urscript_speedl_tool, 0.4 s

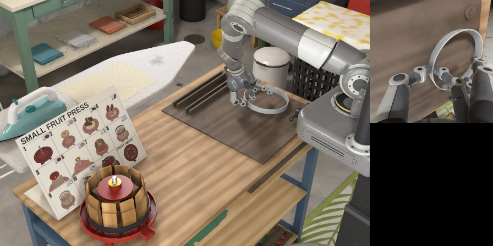R 259 1219 1744, 31 94 15, 84 -34 42, 0, tips 0 -12 174, 30 100 175, 0 7 178, -30 100 175. Base. Camera 1266, 0 61 79, 100 0 0

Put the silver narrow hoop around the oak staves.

speedl(in_tool([0.001, 0.021, -0.071, -0.85, 0.00, 0.02]), a=5)
rq_move(255)
set_thumb([0.000, 0.000, 0.000])
set_index([0.000, 0.000, 0.000])
set_middle([0.000, -0.002, -0.003])
set_ring([0.000, 0.000, 0.000])
set_base([0.000, 0.000, 0.000])
